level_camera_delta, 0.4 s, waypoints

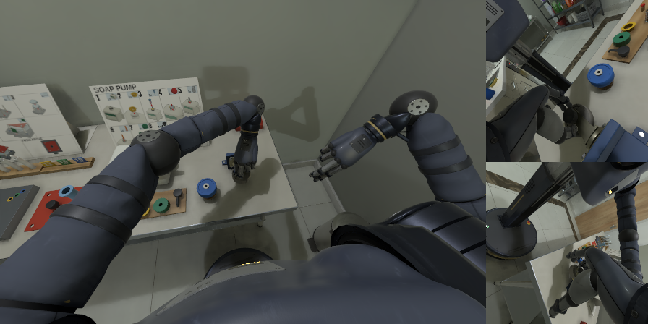R 255 412 273, -22 94 26, -77 0 -64, 96, tips 15 -12 123, 24 105 124, 6 106 125, -10 40 66, -21 39 60. L -6 512 330, 0 100 0, 22 0 98, 36, tips 15 -21 124, 24 -71 126, 7 -72 125, -10 -40 66, -21 -39 59. Base. Head -16 55. Camera 1415, 0 82 57, 100 0 0

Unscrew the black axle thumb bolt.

R500500500t500500500i499500500r500500499l500500500 L500501500500496500486t500493500i500506500m500508500r500500500l500500500 B500500500
